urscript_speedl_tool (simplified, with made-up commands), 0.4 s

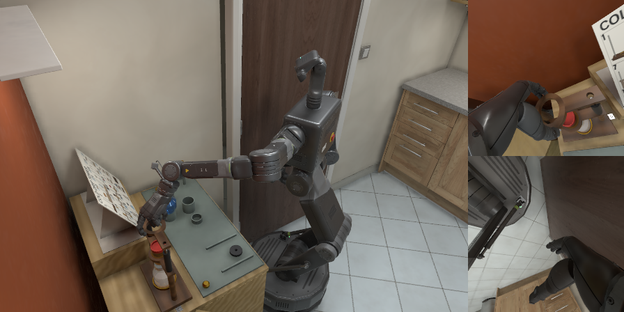R 362 1338 1554, 90 42 -8, -32 80 51, 96, tips 15 -12 123, 21 106 124, 4 106 125, -13 107 122, -28 104 102. L -280 923 841, 0 100 1, 72 -1 70, 74, tips 15 -3 125, 24 -93 126, 6 -93 125, -10 -42 56, -22 -42 51. Base. Camera 2055, 0 59 80, 100 0 0

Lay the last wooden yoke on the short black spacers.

right: speedl(in_tool([0.000, 0.000, 0.000, 0.00, 0.00, 0.00]), a=5)
right: rq_move(0)
right: set_thumb([0.000, 0.000, 0.000])
right: set_index([0.000, 0.000, 0.000])
right: set_middle([0.000, 0.000, 0.000])
right: set_ring([0.000, 0.000, 0.000])
right: set_little([0.000, 0.000, 0.000])
left: speedl(in_tool([-0.002, -0.001, 0.044, -0.01, 0.02, 0.01]), a=5)
left: rq_move(97)
left: set_thumb([0.000, 0.000, 0.000])
left: set_index([-0.003, 0.002, -0.002])
left: set_middle([0.002, 0.002, 0.000])
left: set_ring([0.000, 0.000, 0.000])
left: set_little([0.000, 0.000, 0.000])
set_base([0.000, 0.000, 0.000])
